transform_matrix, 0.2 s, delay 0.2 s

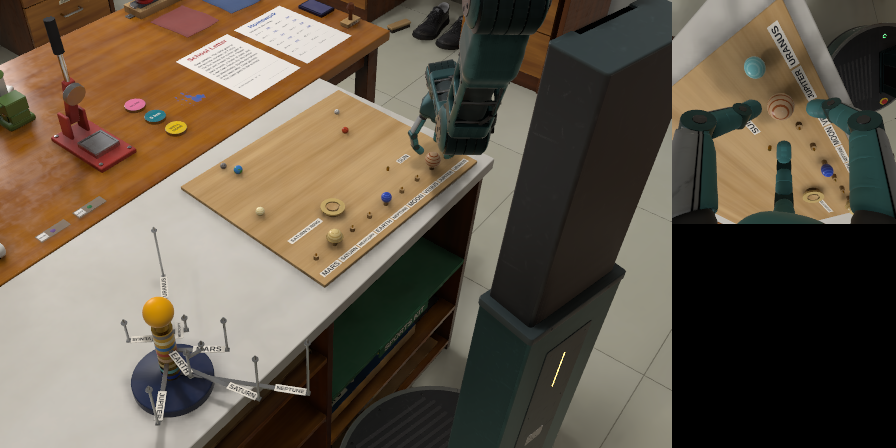R 426 -289 83, 0 1 -100, -62 78 1, 56, tips 0 -36 152, 31 18 153, -31 18 152. Base. Camera -528 790 1167, 56 -46 -69, -62 -78 2
matrix: -0.785 -0.620 -0.003 0.426 -0.620 0.785 0.008 -0.289 -0.002 0.008 -1.000 0.083; gripper: 0.056; thumb: 0.000 -0.036 0.152; index: 0.031 0.018 0.153; middle: -0.031 0.018 0.152
base: 0.000 0.000 0.000

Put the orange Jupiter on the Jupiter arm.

matrix: -0.788 -0.615 0.000 0.426 -0.615 0.788 -0.003 -0.292 0.001 -0.003 -1.000 0.081; index: 0.031 0.019 0.153; middle: -0.031 0.019 0.152
